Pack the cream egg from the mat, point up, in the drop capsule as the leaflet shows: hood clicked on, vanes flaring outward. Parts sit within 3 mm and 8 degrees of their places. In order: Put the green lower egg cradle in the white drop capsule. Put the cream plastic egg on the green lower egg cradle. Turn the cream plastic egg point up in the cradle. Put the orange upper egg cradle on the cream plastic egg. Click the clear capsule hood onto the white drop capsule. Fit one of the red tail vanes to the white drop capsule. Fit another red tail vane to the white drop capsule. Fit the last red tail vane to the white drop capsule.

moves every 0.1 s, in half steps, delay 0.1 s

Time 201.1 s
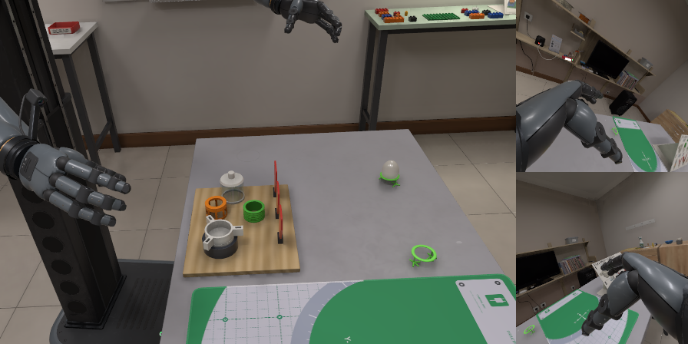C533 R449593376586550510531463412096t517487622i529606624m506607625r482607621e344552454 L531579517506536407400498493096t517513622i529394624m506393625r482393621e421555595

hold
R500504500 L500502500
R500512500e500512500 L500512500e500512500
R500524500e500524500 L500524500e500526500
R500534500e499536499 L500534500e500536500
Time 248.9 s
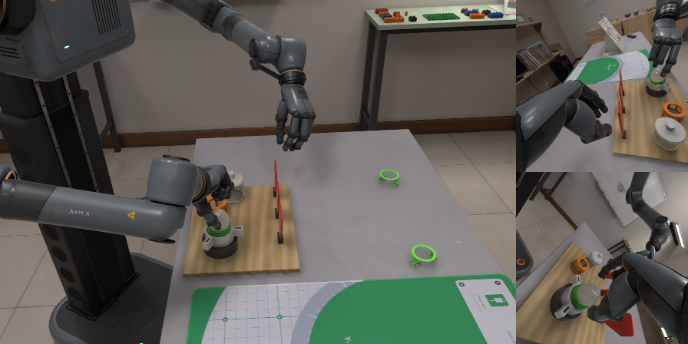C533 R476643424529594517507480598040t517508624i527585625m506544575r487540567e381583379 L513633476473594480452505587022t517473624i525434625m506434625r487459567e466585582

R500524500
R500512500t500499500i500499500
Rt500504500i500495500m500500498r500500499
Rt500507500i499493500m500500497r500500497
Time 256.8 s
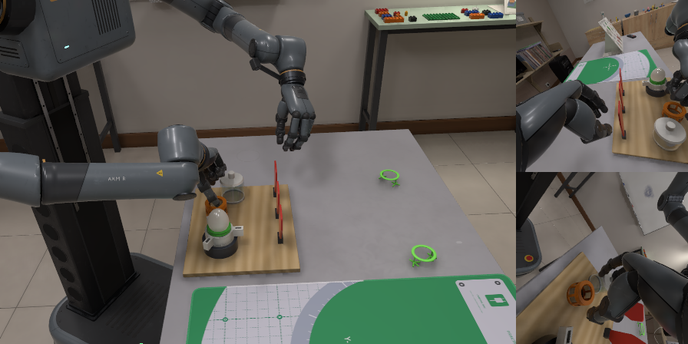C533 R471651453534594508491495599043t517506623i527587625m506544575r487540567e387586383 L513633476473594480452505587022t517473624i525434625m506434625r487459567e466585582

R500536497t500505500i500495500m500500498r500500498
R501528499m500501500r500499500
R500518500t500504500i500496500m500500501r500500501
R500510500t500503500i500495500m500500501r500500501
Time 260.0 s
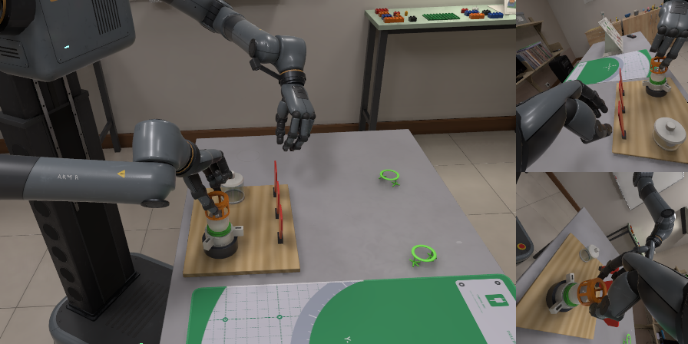C533 R476635424535594499518495598029t516514623i526575625m506544568r487541560e377575374 L513633476473594480452505587022t517473624i525434625m506434625r487459567e466585582

Ri499496500r500500501
R500504503499502499500t501503500i500497499m500500501
R501508504497502500500m500500502r500499502
R500510503t501502500i500498499m500500503r500499502
R500510500m500500503r500500502
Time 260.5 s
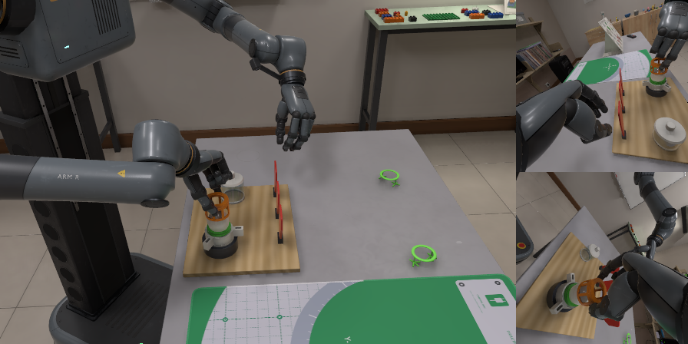C533 R476636425535594497519496598030t517513624i526575625m506544569r487541561e377576374 L513633476473594480452505587022t517473624i525434625m506434625r487459567e466585582

R499510501t501506500i500495500
R500508500t501508499i500493499m500500499r500501499
R500504500m500500497r500500497
Rt500506499r500500497
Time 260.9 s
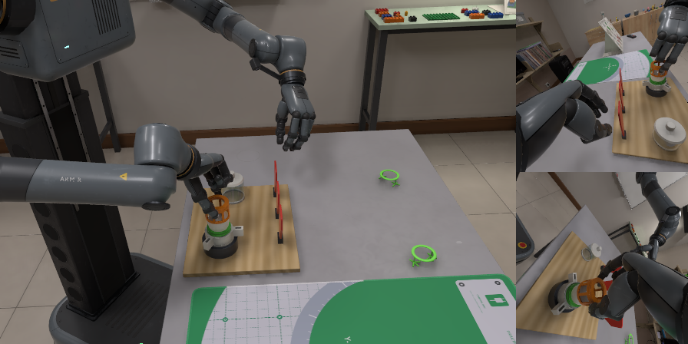C533 R476638425535594497519496598030t517514624i526575625m506544571r487541563e377576375 L513633476473594480452505587022t517473624i525434625m506434625r487459567e466585582

Rt500505500i499495500m500500497r500500498
Rt501504500m500500499
R500502500i500496500r500500501
R500508500t501503500m500500502
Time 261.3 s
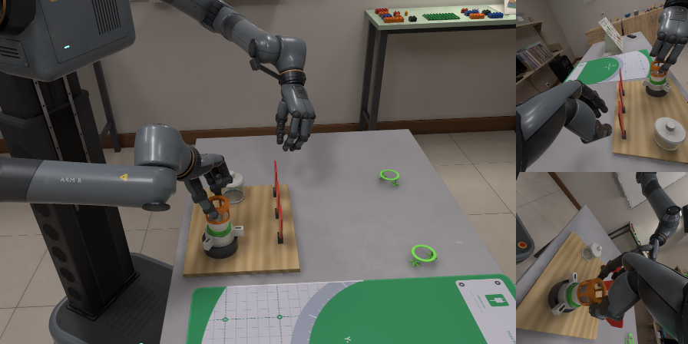C533 R476638425535594497519496598030t517514623i526575625m506544567r487541560e377576375 L513633476473594480452505587022t517473624i525434625m506434625r487459567e466585582

R500514500499500499500i500497499r500500502
R500516500t500502500m500500503r500500502
R500518500i500498500r500500502
R500516500t500503500i500497500m500500502
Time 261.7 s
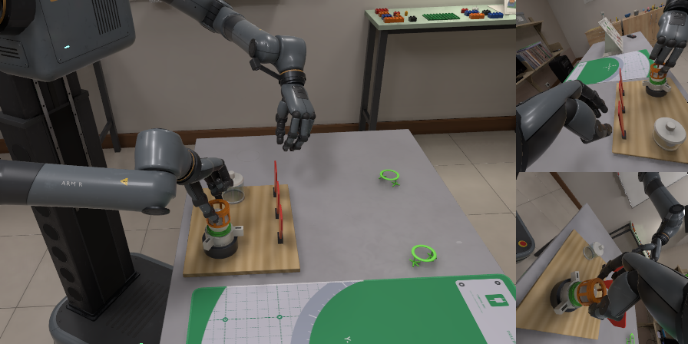C533 R476640425536593497519496598030t517513624i526575625m506544570r487541562e377578375 L513633476473594480452505587022t517473624i525434625m506434625r487459567e466585582

R500514500t501507500i500495500m500500501
R500508500t501506500m500500499r500500499
R499506501t501504500m500500498
Ri499496499
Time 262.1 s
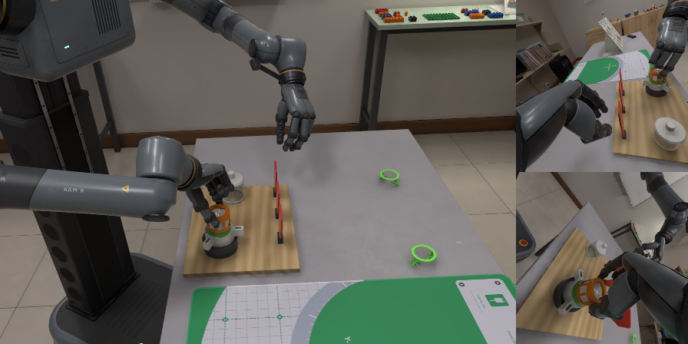C533 R476643425536593497519496598030t517514624i526576625m506544571r487541563e377579376 L513633476473594480452505587022t517473624i525434625m506434625r487459567e466585582

Rt500502499m500500501
Rt500502500i500498500r500500501
Ri500498500
Rm500500501r500500502
Rr500500501
Rt500501500i500499500r500500499
Rt500499500i500501500m500500499r500500499
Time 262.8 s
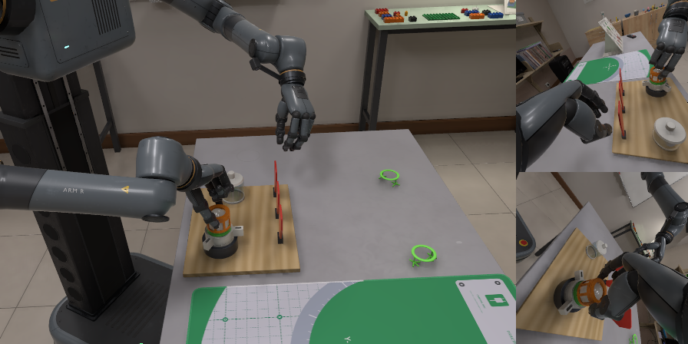C533 R476644425536593497519496598031t517513624i526576625m506544571r487541563e377579376 L513633476473594480452505587022t517473624i525434625m506434625r487459567e466585582

Rt500498500i500502500
Rt500498500i500502500
Rt500497500i500503500
Rt500496500i500506500m500500502r500500501
Rt500498500m500500503r500499502
Rm500500503r500499503
Rt500501500m500500502
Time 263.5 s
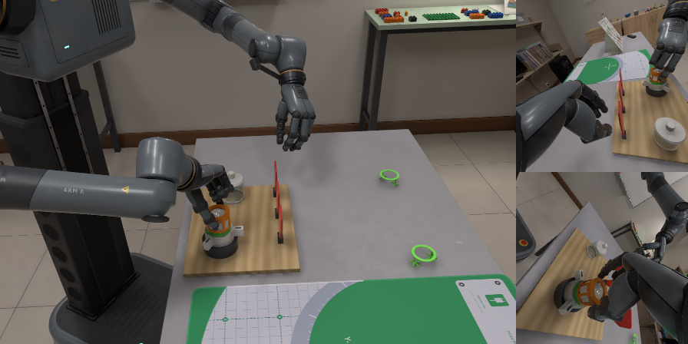C533 R476644425536593497519496598038t516509624i527582625m506544572r487541563e377579376 L513633476473594480452505587022t517473624i525434625m506434625r487459567e466585582

R500496500r500500502
R500486500m500500501
R500474503t500502500i500498500
R502470526t500507500i499493500
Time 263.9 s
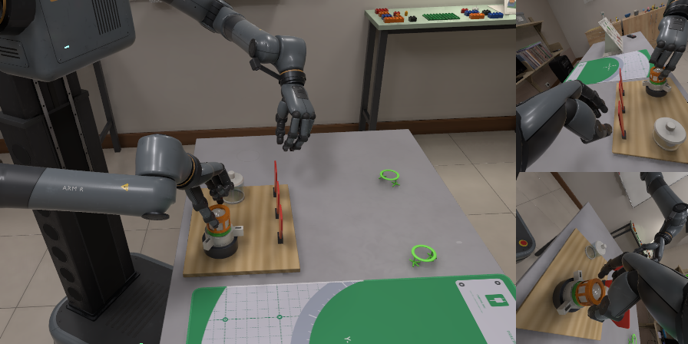C533 R476642425536593497519496598038t517509624i527583625m506544574r487540566e377578376 L513633476473594480452505587022t517473624i525434625m506434625r487459567e466585582

R505472553501502501500t500510500i499489500
R508484580503504500500t500510500i499489500
R510494597504504499500t500508500i499494500
R509500604504504499500t501501500i500495499
